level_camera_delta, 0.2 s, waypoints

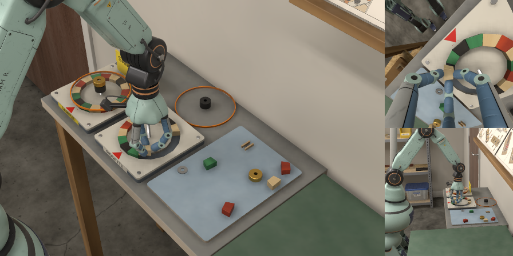R -107 952 927, -1 99 -13, 52 12 84, 17, tips 0 -19 146, 15 9 145, -11 6 143. Base. Camera 1002, 0 69 72, 100 1 0

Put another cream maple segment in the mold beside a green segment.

R500512500501498499485t500504499i496495498m500500500 B500500500
